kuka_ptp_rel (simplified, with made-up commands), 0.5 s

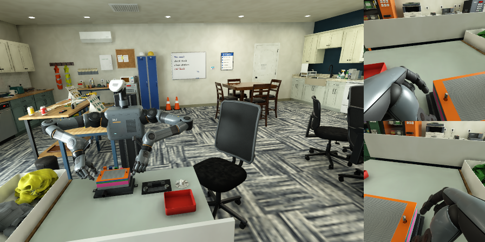R joints 50 83 -61 130 52 -42 94, 559 -140 902, 1 53 -85, 99 -13 -7, 28, tips 17 16 124, 26 77 125, 6 44 75, -13 40 67. L joints 47 73 -57 129 46 -51 96, 559 92 899, 1 -52 -85, -99 -12 6, 27, tips 17 -16 123, 26 -76 125, 6 -44 75, -13 -40 67. Torso joints 561. Base. Camera 1587 236 1491, -95 14 -28, 15 99 -4

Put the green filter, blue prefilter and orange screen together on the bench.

R: PTP_REL {A1 -1.56, A2 -2.80, A3 -0.44, A4 -0.56, A5 -4.92, A6 -0.48, A7 3.15}
R: GRIP(27.8)
L: PTP_REL {A1 0.22, A2 -2.81, A3 -2.34, A4 -0.44, A5 -5.01, A6 -0.71, A7 3.59}
SET_torso({t1 -0.8})
